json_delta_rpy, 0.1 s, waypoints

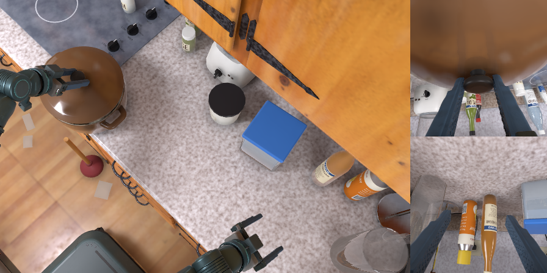R 627 -328 205, 68 -19 -71, 27 96 0, 80. L 589 341 187, 62 6 -78, -5 100 4, 40. Camera 436 -258 1209, 25 20 -95, 69 -73 3

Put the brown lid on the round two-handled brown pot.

{"right": {"position": {"x": 0.3, "y": -0.4, "z": -0.3}, "rotation": {"roll": 0.1, "pitch": 0.3, "yaw": 0.0}}, "left": {"position": {"x": 0.4, "y": 0.9, "z": 0.9}, "rotation": {"roll": 0.0, "pitch": -0.2, "yaw": 0.2}, "grip": 0.38}}
